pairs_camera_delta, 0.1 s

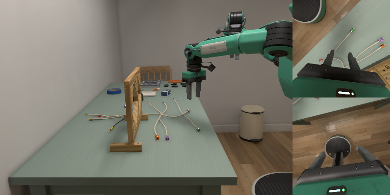R 503 -233 1404, 5 97 25, 10 -26 96, 110. L 225 -9 1168, 4 95 30, -82 20 -53, 46. Base. Camera 1243, -5 -97 -25

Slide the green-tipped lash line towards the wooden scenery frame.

R: position x=+0 y=+0 z=+0 | L: position x=-1 y=+33 z=+32 rotation rx=+0.8 ry=+9.1 rz=+2.7 grip=-6
